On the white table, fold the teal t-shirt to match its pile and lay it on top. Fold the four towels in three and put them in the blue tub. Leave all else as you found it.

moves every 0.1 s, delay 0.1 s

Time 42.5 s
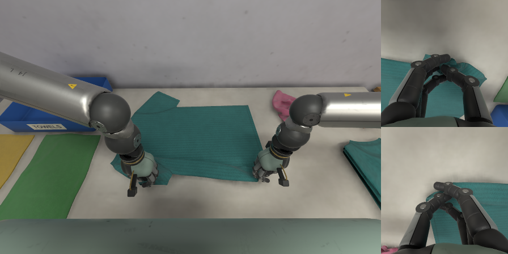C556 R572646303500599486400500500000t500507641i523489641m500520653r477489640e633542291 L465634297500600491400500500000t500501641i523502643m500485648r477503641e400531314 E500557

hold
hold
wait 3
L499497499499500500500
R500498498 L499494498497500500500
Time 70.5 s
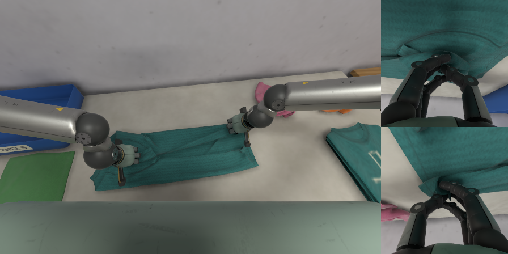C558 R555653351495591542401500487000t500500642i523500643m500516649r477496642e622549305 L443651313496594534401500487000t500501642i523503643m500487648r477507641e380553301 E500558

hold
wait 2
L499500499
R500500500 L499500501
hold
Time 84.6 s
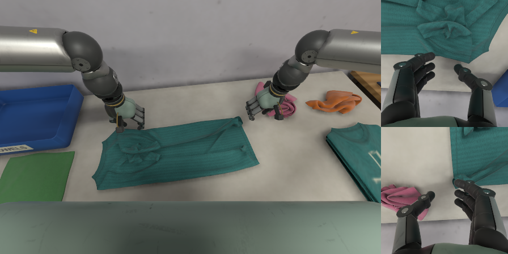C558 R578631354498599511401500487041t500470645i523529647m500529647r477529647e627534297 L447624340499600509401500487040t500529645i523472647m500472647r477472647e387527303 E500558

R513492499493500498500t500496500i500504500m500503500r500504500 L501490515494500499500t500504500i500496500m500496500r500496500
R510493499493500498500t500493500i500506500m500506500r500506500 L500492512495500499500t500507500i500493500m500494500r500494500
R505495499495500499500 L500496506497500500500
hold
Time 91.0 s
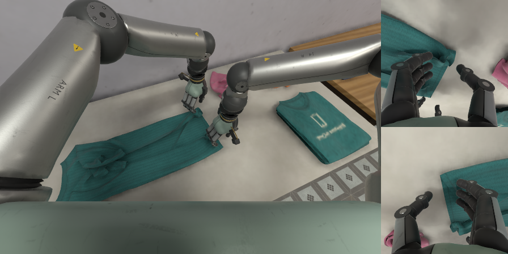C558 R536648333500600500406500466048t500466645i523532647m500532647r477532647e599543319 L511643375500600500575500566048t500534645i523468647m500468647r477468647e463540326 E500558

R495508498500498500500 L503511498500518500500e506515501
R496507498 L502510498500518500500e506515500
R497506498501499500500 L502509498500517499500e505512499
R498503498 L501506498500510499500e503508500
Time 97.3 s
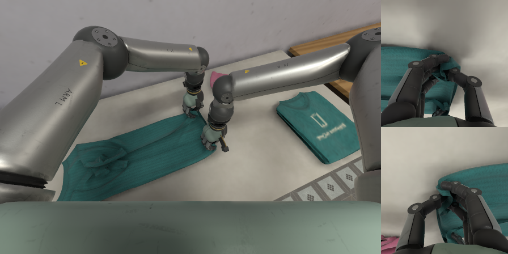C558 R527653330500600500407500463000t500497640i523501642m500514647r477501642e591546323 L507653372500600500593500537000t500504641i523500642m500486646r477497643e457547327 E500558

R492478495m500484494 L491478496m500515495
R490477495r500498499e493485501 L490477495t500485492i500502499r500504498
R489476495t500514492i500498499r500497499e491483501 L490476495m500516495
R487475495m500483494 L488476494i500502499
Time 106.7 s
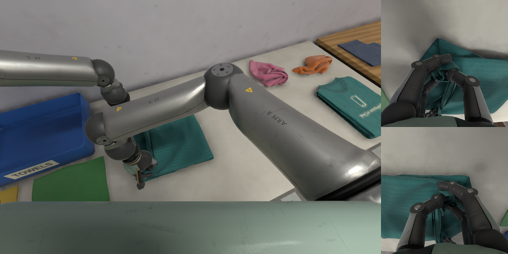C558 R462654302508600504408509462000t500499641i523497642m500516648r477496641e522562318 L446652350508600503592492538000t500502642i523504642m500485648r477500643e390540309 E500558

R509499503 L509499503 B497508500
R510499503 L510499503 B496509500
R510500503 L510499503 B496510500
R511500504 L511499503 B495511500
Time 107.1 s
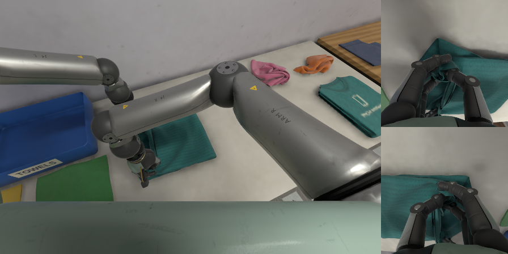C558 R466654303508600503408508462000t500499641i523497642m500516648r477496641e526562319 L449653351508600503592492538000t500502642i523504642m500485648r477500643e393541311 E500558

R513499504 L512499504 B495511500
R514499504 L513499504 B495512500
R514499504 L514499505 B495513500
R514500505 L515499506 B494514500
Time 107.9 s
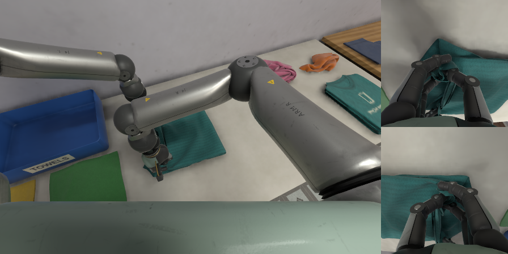C558 R477653308508600504408509462000t500499641i523497642m500516648r477496641e537561324 L461653356508600503592492538000t500502642i523504642m500485648r477500643e403542318 E500558

R516500506 L516499506 B493515500
R516499505 L516499505 B493515500
R516499505 L516498506 B494515500
R515499506 L515499506 B494515500
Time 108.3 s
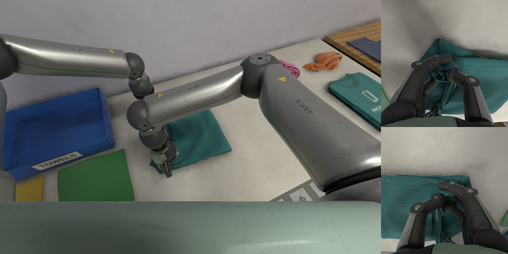C558 R484654311508600504408508462000t500499641i523497642m500516648r477496641e544561326 L467652359508600503592492538000t500502642i523504642m500485648r477500643e408543320 E500558

R515500506 L515500506 B494515500
R515500505 L514500504 B494514499
R514499504 L514498504 B494513499
R514499504 L514498504 B494513500
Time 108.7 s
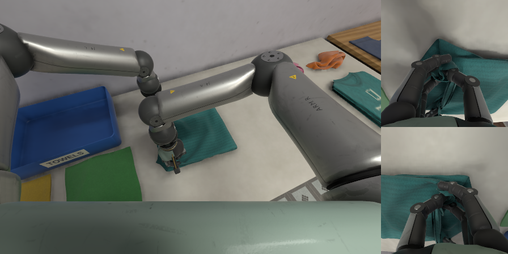C558 R490654313508600503408509462000t500499641i523497642m500516648r477496641e551561326 L474653361508600503592492538000t500502642i523504642m500485648r477500643e414544323 E500558

R513499504 L513499504 B495512500
R511500504 L512500504 B496511500
R511500504 L511499504 B496510500
R510499503 L510499503 B496509500
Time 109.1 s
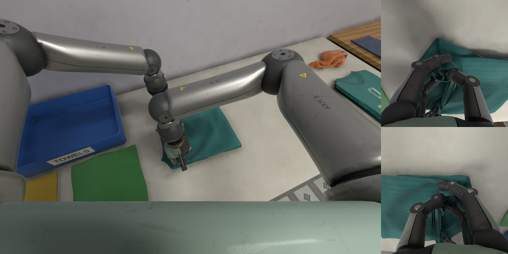C558 R495654316508600503408509462000t500499641i523497642m500516648r477496641e556560327 L479653363508600503592492538000t500502642i523504642m500485648r477500643e419544325 E500558

R509499502 L508499503 B496508500
R507499501 L507499502 B497507500
R506500501 L506499501 B498506500
R505500501 L505499501 B498505500
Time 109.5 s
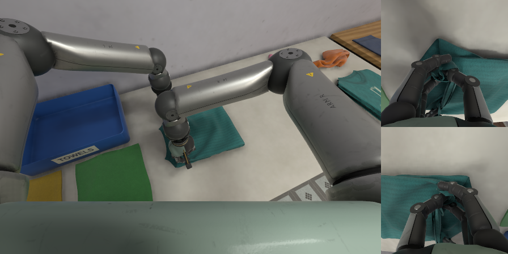C558 R498653317508600504408509462000t500499641i523497642m500516648r477496641e559560328 L482652365508600503592492538000t500502642i523504642m500485648r477500643e422545326 E500558

R504500501 L504500501 B498504500
R503499500
hold
L501499499
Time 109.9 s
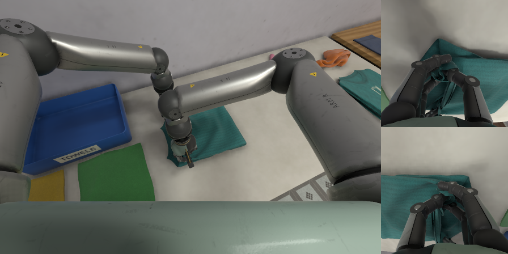C558 R500653317508600503408509462000t500499641i523497642m500516648r477496641e561560328 L483653365508600503592492538000t500502642i523504642m500485648r477500643e424545326 E500558

hold
hold
hold
R499499498r500499500 L499499498t500485491
R498500498500500501500t500509495i500502501m500483494r500502502e500493501 L498500498500500501500t500491495i500497501m500516495r500500501
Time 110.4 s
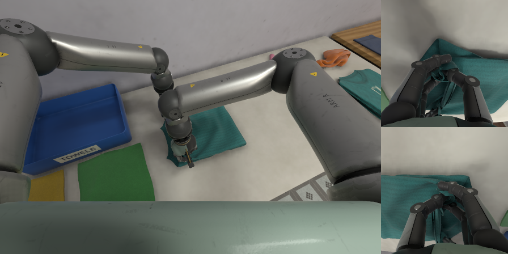C558 R500653317508600503408509462000t500499641i523497642m500516648r477496641e560560328 L483653365508600503592492538000t500502642i523504642m500485648r477500643e423545326 E500558

R497500498t500495501i500511504m500491497r500511504e498490501 L497500498t500504501i500488504m500507498r500491503
R498500498499500501500t500491504i500512505m500493499r500512505e498493500 L497499498499500501500t500508503i500487505m500506499r500490504
R497500498t500486503i500515504m500497498r500515504e498494500 L497499498t500513503i500484504m500502498r500487503
R498501498500500501500t500489504i500509503m500495498r500508503e498493501 L498501498500500501500t500510503i500493502m500504498r500492502
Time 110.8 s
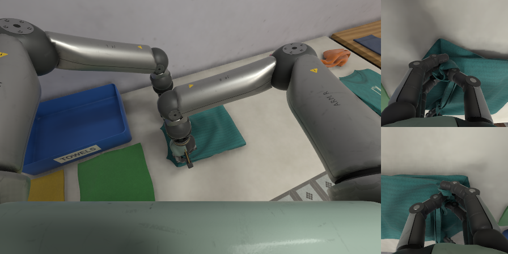C558 R498655317507600503408507462001t500494643i523505645m500513648r477505645e559557328 L482654365507600502592493538002t500507643i523494645m500487648r477493646e424545326 E500558

R498500498500500502500t500488502i500507501m500500498r500506501e498491501 L497501498500500502500t500511502i500494501m500499499r500494501
R497498498t500496501i500501500r500501500e499492500 L497499498t500504501i500498500m500499500r500498500
R497498498t500496500i500503500m500505500r500504500e497494500 L498498498500500501500t500504500i500495500m500495500r500496500
R498501497499500501500t500501500i500501500m500503501r500501500e498495500 L498501496t500500499i500498500m500497500r500499500
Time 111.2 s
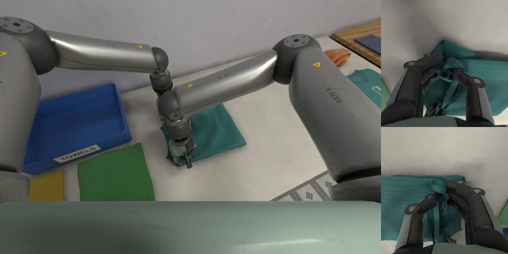C558 R497654316505600502408505462009t500484646i523513647m500511646r477512647e557553328 L481654365505600502592495538011t500517645i523487646m500488646r477487647e424545326 E500558

R498500498t500497500i500504500m500505501r500505500e498492500 L498500497499500501500t500503500i500495500m500495500r500496500
R498499498500500501500t500500499i500501500m500501501r500501500e497491500 L498498499t500501500i500499500m500498500r500499500
R497501497500499502500t500496500i500504500m500504500r500505500 L497501498500500501500t500504500i500495500m500495500r500495500
R497500498t500500499i500501500m500501500r500501500 L497499498500499502500t500501500i500499500m500498500r500498500
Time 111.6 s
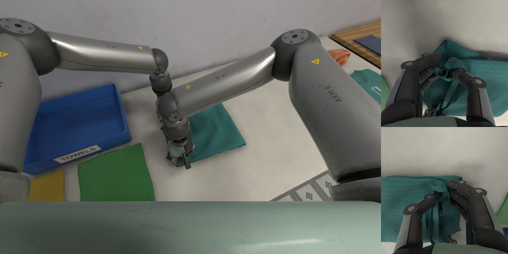C558 R496654316503600502408504462015t500483645i523515647m500515647r477515647e557550328 L479653364504600501592496538017t500518645i523484646m500484646r477484647e423544326 E500558

R498500498499500501500t500496500i500504500m500504500r500504500 L498499498t500505500i500495500m500496500r500495500
R498500498t500499500i500501500m500501500r500501500 L498500498t500501500i500499500m500499500r500499500
R498500498499500501500t500496500i500504500m500504500r500504500 L497500498499500501500t500505500i500496500m500496500r500496500
R497500498t500499500i500501500m500501500r500501500 L497500498t500501500i500499500m500499500r500499500
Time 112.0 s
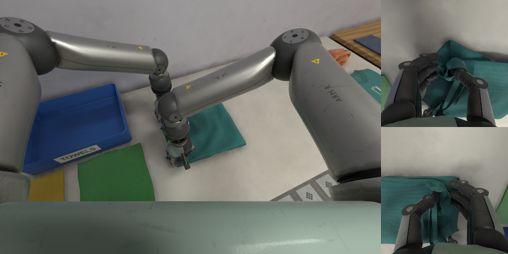C558 R494654315502600501408502461020t500480645i523518647m500518647r477518647e556551328 L478654363502600501592498539023t500521645i523480646m500480646r477480647e423544326 E500558

R497500498500500502500t500496500i500504500m500504500r500504500 L498500498500500501500t500505500i500496500m500496500r500496500
R497500497t500499500i500501500m500501500r500501500 L497500497500500501500t500501500i500499500m500499500r500499500
R495500496t500496500i500504500m500504500r500504500 L496499497t500504500i500496500m500496500r500496500
R492500495t500499500i500501500m500501500r500501500 L494500496t500501500i500499500m500499500r500499500
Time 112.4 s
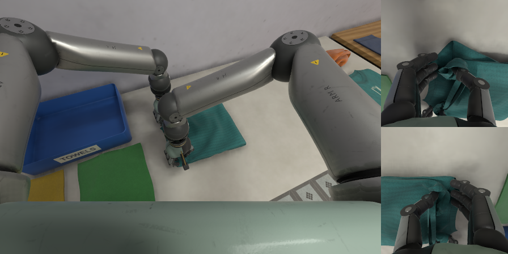C558 R493655314500600500408500461025t500478645i523521647m500521647r477521647e556551328 L476654363501600500592500539029t500524645i523478647m500478647r477478647e423544326 E500558

R490500495t500496500i500504500m500504500r500504500 L493500496t500504500i500496500m500496500r500496500
R490500495t500499500i500501500m500501500r500500499 L493500496t500501500i500499500m500499500r500499500
R491500495t500496500i500504500m500504500r500504500 L494500496t500504500i500496500m500496500r500496500
R491501495t500499500i500501500m500501500r500501500 L494501496t500501500i500499500m500499500r500499500
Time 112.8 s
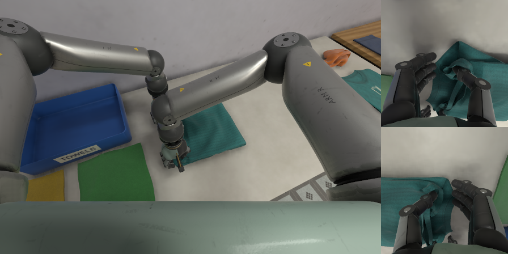C558 R488655313500600500408500461030t500475645i523523647m500523647r477523647e552552327 L474654361501600500592499539034t500527645i523475647m500475647r477475647e420544325 E500558

R491501494t500496500i500504500m500504500r500504500 L493500496t500504500i500496500m500496500r500496500
R491500495t500494500i500506500m500506500r500506500 L493499496t500507500i500494500m500493500r500494500
R494496496t500490500i500509500m500509500r500510500 L496496497t500510500i500491500m500491500r500491500
R498492498t500490500i500509500m500509500r500510500 L498492498
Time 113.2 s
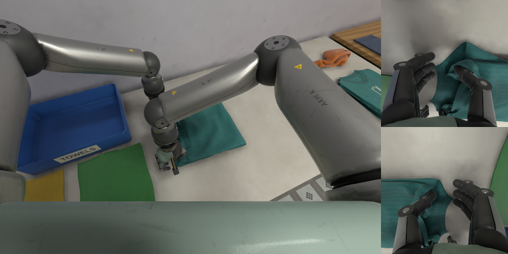C558 R484655311500600500408500461039t500471645i523528647m500528647r477528647e548553327 L471654360501600500592499539043t500531645i523470647m500470647r477470647e417544324 E500558

R500488499r500507500 L500489499
R501487499 L502487499
R503487500e503486501 L504487499
R504487501e502481500 L505487501m500499500
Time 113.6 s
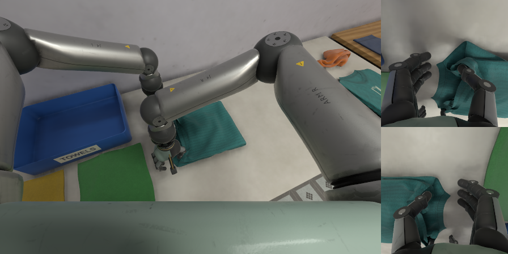C558 R484651311500600500408500461054t500463645i523535647m500535647r477536647e548549327 L470650360500600500592499539055t500537645i523465647m500465647r477465647e416541323 E500558

R505489501e503483500 L505489501
R504491500e503486500 L505491501
R503495500 L503495500
R502498499
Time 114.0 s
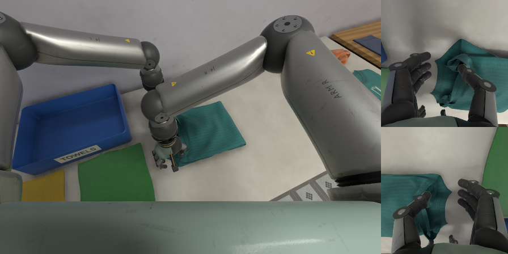C558 R485647312500600500408500461055t500463645i523535647m500535647r477536647e549543327 L472646361501600500592499539056t500538645i523465647m500464647r477465647e418539324 E500558

hold
hold
R502501499500500499500i500501500m500501500r500501500 L502501500500504499500i500499500m500499500r500499500
R504503500501500498500t500499500i500502500m500502500 L503503501501508498500t500501500i500498500r500498500
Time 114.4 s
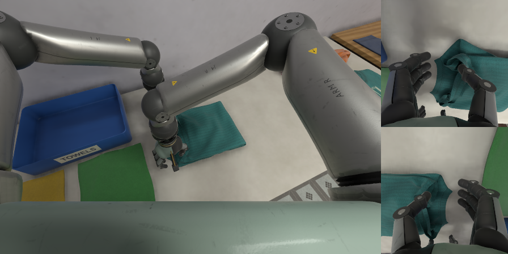C558 R486647312501600500408501461055t500463645i523535647m500535647r477536647e549543327 L472647361501600500593499537056t500538645i523465647m500464647r477465647e418540324 E500558

R505505500501500498500t500498500 L504505502501509498500m500498500
R505506500501500498500t500499500r500501500 L504506502501509498500
R504508500501500497500t500498500i500502500m500502500r500502500 L504507502501509497500t500502500i500498500r500498500
R504509499501500497500 L503508502501508497500m500499500
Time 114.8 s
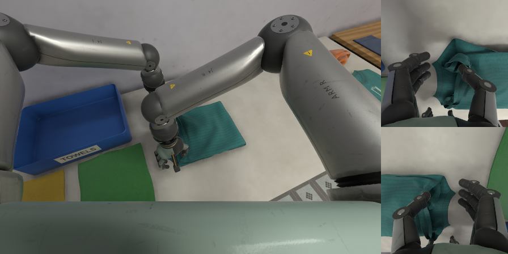C558 R487650312504600502408505461058t500462645i523537647m500537647r477537647e547545327 L474650362505600501597495524058t500538645i523463647m500463647r477463647e417541324 E500558

R503509499501500498500t500498500r500502500 L502509501501508498500t500502500i500498500m500498500
R503509500502500498500 L503510501501509498500
R503509500502500498500 L503510500500509497500m500499500
R502509499501500498500 L502509500500508497500
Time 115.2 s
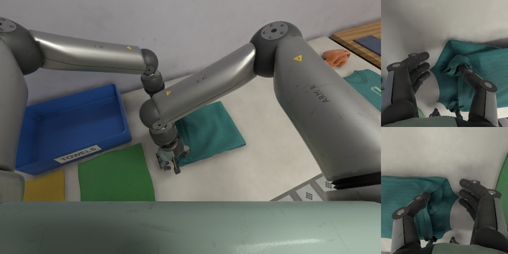C558 R489654312508600504408509461060t500460645i523538647m500538647r477538647e544547326 L475654363509600501599491511061t500540645i523461647m500461646r477462647e417544324 E500558

R501509499 L501508500501506498500
R501508499500500499500 L501508499501503499500
R501506499 L501507499
R501505499 L501506499
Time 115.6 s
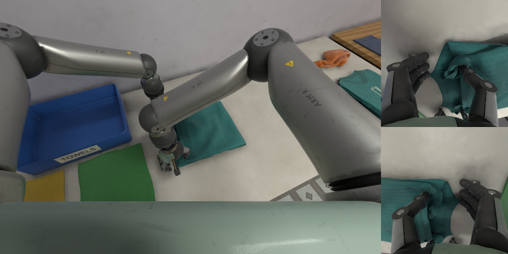C558 R489658312510599504408510461060t500460645i523538647m500538647r477538647e542549326 L475658364511599501599489505061t500540645i523461647m500461646r477462647e417546324 E500558

Lt500501500
hold
R501501499
hold
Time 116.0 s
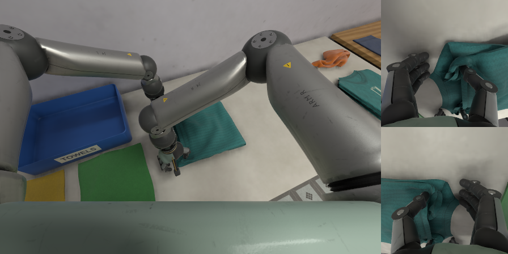C558 R489659313510599504408511461060t500460645i523538647m500538647r477538647e542550326 L475658364511599501599489505062t500541645i523461647m500461646r477462647e417546324 E500558

Rm500501500 Lr500499500
hold
Rt500501500i500499500m500499500 Lt500497500i500502500m500502500r500501500
R502501499t500505500i500497500m500497500r500498500 L501501499t500496500r500502500
R503501500t500510498i500494499m500494499r500495499 L502501499t500490499i500505500m500505500r500505500
Rt500519496i500490498m500490498r500490498 L503501499t500481497i500510499m500510499r500510499
R503501499t500520495i500489498m500489498r500489498 Lt500480496i500510499m500510499r500511498
R502501499t500524494i500487498m500487498r500486498 L502501499t500478494i500513498m500513498r500513497
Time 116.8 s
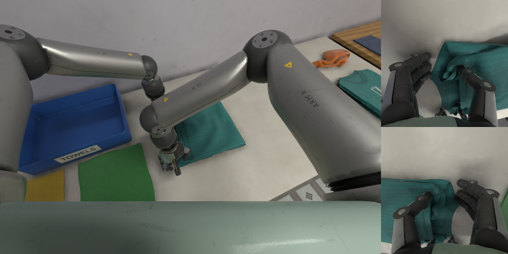C558 R490659313510599504408511461039t500472643i523529645m500530645r477531645e542550326 L476659364511599501599489505041t500529643i523469646m500470646r477470646e418546324 E500558

R502501499t500517496i500489499m500489499r500489499 Lt500487497i500509499r500509499
R502500499t500508499i500493500m500493500r500492500 L501500499t500495500m500506500
R502500500t500502501i500497500r500496500 L502500500
R502500500t500495503i500502501m500502501r500501501 Lt500504503i500499501m500499501r500499501
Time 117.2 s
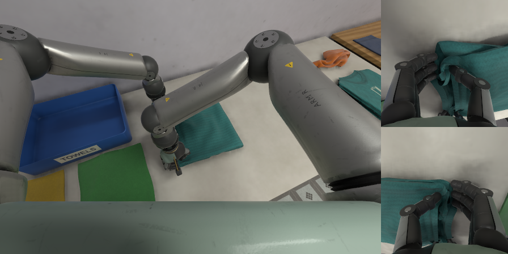C558 R490659313510599504408511461018t500485640i523520645m500520645r477521645e543550326 L477659364511599501599489505023t500518641i523478645m500478645r477478645e418547325 E500558

R503500500t500491504i500504501m500504501r500503502 L503500499t500507503i500497501m500497501r500498501
R503501500t500489504i500505502m500505502r500505502 Lt500509503i500496501r500497501
R503501500t500491504i500501501m500502501r500501501 L503501499t500506503i500499501m500499501r500500501
R504501500t500492504 L504501499i500498501m500499501r500499501
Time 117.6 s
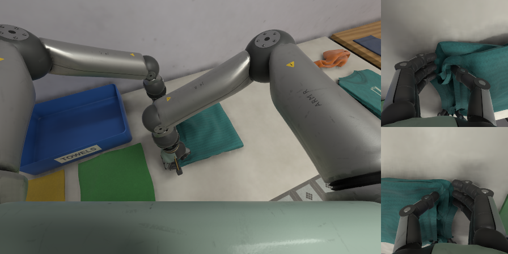C558 R491659313510599504408510461028t500479643i523525647m500524647r477525646e544550326 L477659364511599501599489505030t500523643i523475646m500476646r477475646e419547325 E500558

Rt500497502i500498500m500498500r500497500 Lt500497500i500502500m500502500r500502500
R504502501t500503500i500497500m500497500 L503501499t500488496i500507498m500507498r500507498
R504502501t500512496i500493498m500492498r500493498 L503502499t500479492i500513497m500512497r500512497
R504502500t500520492i500488497m500488497r500489497 L503502499t500478491i500513496m500513496r500513496
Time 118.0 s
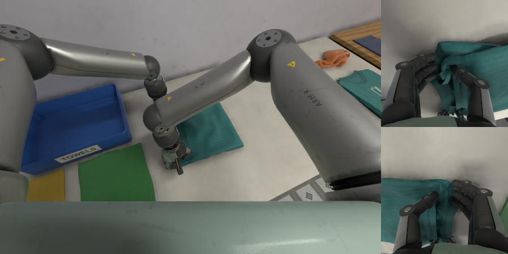C558 R492659314510599504408511461023t500481643i523521646m500521646r477521646e544550327 L478659364511599501599489505017t500516642i523480645m500481645r477480645e420547325 E500558

R503502500t500521491i500487496m500487496r500487496 L502501500i500510497m500510497r500511497
Rt500518492i500489497m500490497 L502500500t500488495i500508498m500509498r500508498
R502501499t500513495i500492498m500491498r500491498 L502500499t500491497i500506499m500509498r500507499
R503501500m500490497r500492498 L503500499r500507499
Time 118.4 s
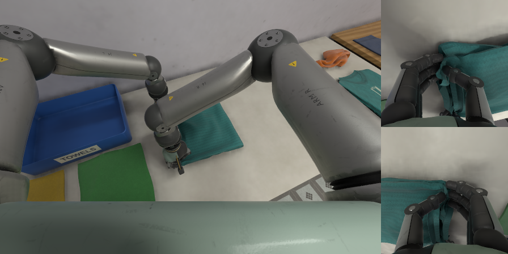C558 R492659314510599504408510461002t500495638i523510643m500515645r477513644e545550327 L479659364511599501599489505001t500504638i523490643m500486645r477488644e420547325 E500558

R503501500t500510496i500494499m500489497 L503500499t500491496i500505499m500510497r500507498
R504501500t500510496r500492498 L503500499t500490496i500505499m500511497r500508498
R504501500t500511495i500494498m500488496 L504501499i500506499
R504501500m500487496r500492498 Lt500489495m500512496r500508497
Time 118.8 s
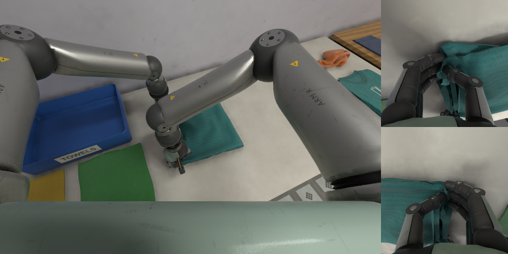C558 R493659314509599504408510461002t500495639i523508644m500515646r477511644e546550327 L479659364510599501599489505001t500504639i523491643m500486645r477489645e421547325 E500558

Rt500512495i500494498 L503501499r500509497
R504502500 L503501499t500488494i500505498m500513496
Rt500512494m500486495r500492497 L504501499
Rt500512494i500494498 Li500506498
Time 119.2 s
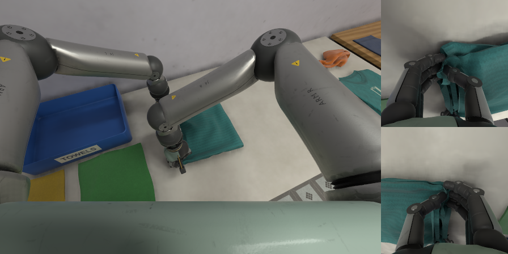C558 R493659315509599504408510461002t500496640i523507644m500516646r477510644e547550327 L480659364510599501599489505000t500504640i523492644m500486646r477490645e422547326 E500558

R503502500m500485495 Lr500509497
Rt500513493r500492497 Lm500514495
Lt500487493
Lr500509496
Ri500495498r500492497
Li500506498
Rm500484495
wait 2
Ri500495498r500492497 Lr500509496
hold
R503500500t500513493 L502499499
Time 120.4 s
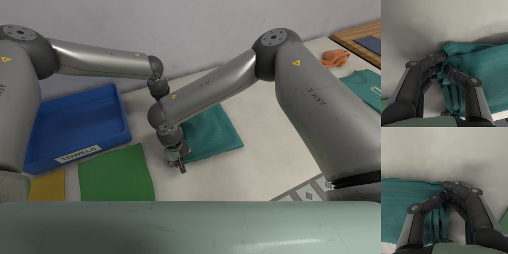C558 R493659315509599504408510461001t500496640i523504643m500515647r477508644e547550327 L480659364510599501599489505000t500504640i523494644m500486646r477490645e422547326 E500558

R503496500m500484494r500492497 L502495500
R503492500 L503491500
R503489499r500493497 L503488500t500487493m500515495
R503487499t500512494i500498500m500483494r500494498e503489500 L503486499
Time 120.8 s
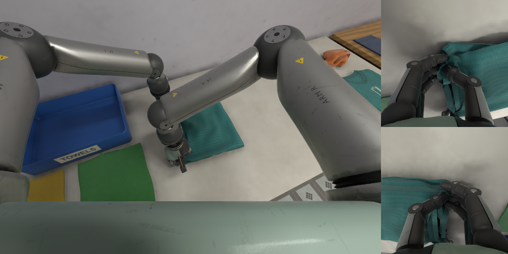C558 R494656314510599504408510461000t500499639i523501642m500516647r477504643e548547327 L481656364510599501599490505000t500502640i523497642m500485647r477493644e421545325 E500558

R502485499 L503485499
R502484500m500482493r500496499 L502485500t500488494m500516494r500506498
R502485500t500511494i500497499m500481493e502485499 L502485500i500501500
R503486500r500497499e500482498 L502486499m500517494
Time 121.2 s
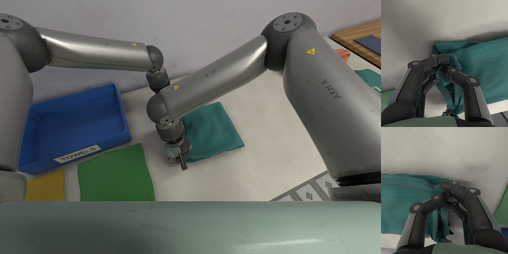C558 R495649315509599504408510462000t500501639i523500642m500516648r477500642e549541327 L481649364510599501599490505000t500500639i523499642m500485647r477498642e421541325 E500558

R502487499t500511494e498482497 L502486500t500488494i500502500r500503499
R502488499i500498499m500480492e501486498 L502487500t500488493m500518493r500503499
R502490499t500511494m500479492r500498500 L502489499m500519493
R501493500i500498500 L502493499t500488493i500502500r500503499
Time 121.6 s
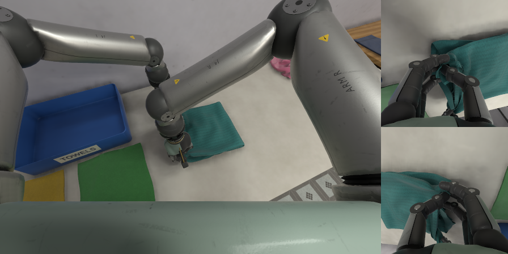C558 R496644315510599504408510462000t500502639i523499642m500517648r477499642e549535326 L482644364511599501599489505000t500500640i523501642m500484648r477500642e421538324 E500558

hold
Rt500511493i500498499r500498499 Lm500520493
R501500499i500497499m500478491 Lt500487493
L500499499r500502500
hold
Lt500487492i500501499m500521492r500503499
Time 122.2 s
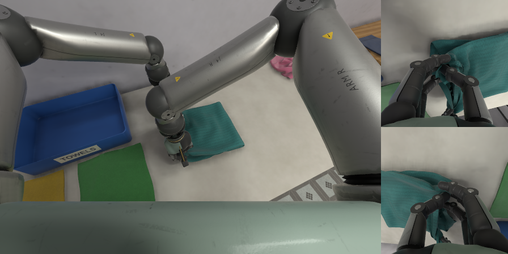C558 R496644315510599504408510461000t500503639i523496641m500517649r477497641e550534326 L482643365510599501599490505000t500499640i523502642m500483648r477502642e421538324 E500558

Rt500511494 Li500502499m500522492
Lt500487492r500503499
hold
Rm500477491
Rt500511493r500499500
hold
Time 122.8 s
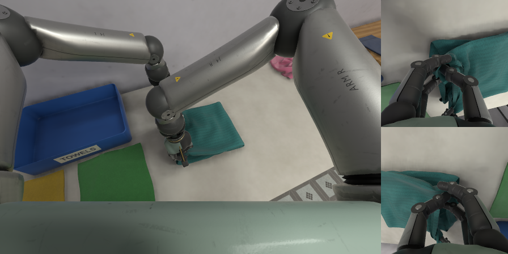C558 R496644315510599504408510461000t500503639i523496641m500517649r477497641e550534326 L482643365510599501599490505000t500499640i523504641m500483649r477503642e421538324 E500558

Ri500499500r500499500
Rm500476491r500499500
R500501499 L500501499
R500504498r500499500 L499504499
R499507498t500510494 L498506499
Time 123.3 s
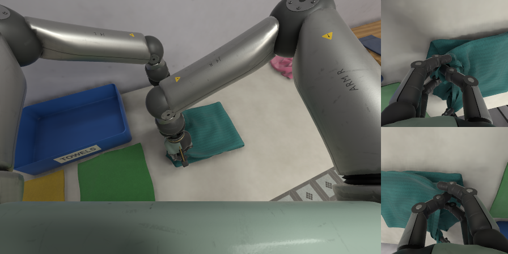C558 R495644315510599504408510461000t500504638i523495641m500516650r477496641e549535326 L482644365510599501599490505000t500499640i523504641m500483649r477503642e420539324 E500558

R498509498i500499500m500476490 L498508499
R498510498r500499500 L498509498
R498511498t500510494 L498510498
R499511498t500511494 L498509498
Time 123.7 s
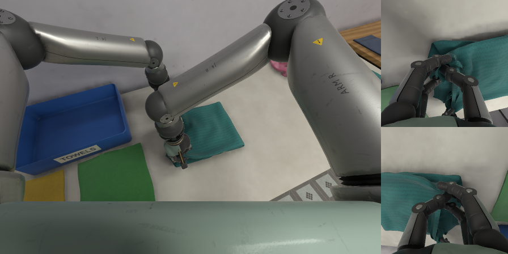C558 R494649315510599504408510461000t500505639i523495641m500517650r477495641e547539326 L481648364510599501599490505000t500499640i523504641m500483649r477503642e420541325 E500558

R499510497501500500500 L498508498
R499509497i500499500m500475490r500499500 L498508498
R499507498 L498507499t500487492
R499504498t500508495i500501500m500477490r500501500 L498504499t500489493i500499501m500521492r500499500
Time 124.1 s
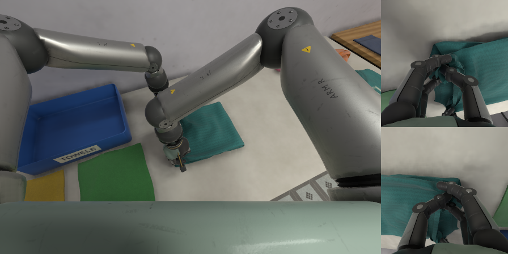C558 R494653314510599504408511462000t500506639i523494641m500517650r477494641e545542326 L480652364511599501599489505000t500499640i523504641m500483649r477503642e420543325 E500558

R498502498t500500501i500505502m500481493r500505502 L498501498t500498499i500495503m500516495r500495502
R497500498t500488505i500512505m500489496r500513505 L497500498t500511503i500487505m500508497r500488504
R497500498t500484506i500514505m500492496r500514505 L497499498t500514505i500487505m500506498r500487505
R497500497t500484506i500513505m500491496r500510504 L498499498t500515505i500489503m500506497r500487504
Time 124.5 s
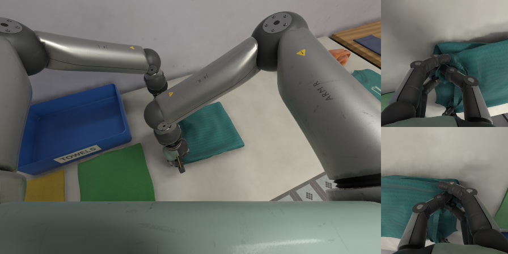C558 R492654314510599504408511462000t500501641i523500644m500514649r477501644e544543326 L478653364510599501599489505000t500502641i523497644m500485649r477497644e419544324 E500558

R498500497t500485504i500507502m500493496r500506502 L498499498t500513504m500505498r500492502
R498499498t500488502m500495497 L498499498t500508502i500495501m500500499
R498499498t500495500m500500499r500503500 L498499499t500504500m500498500
R498499498t500499499i500502499m500504501r500503500 L497499499i500496500m500495500r500498499
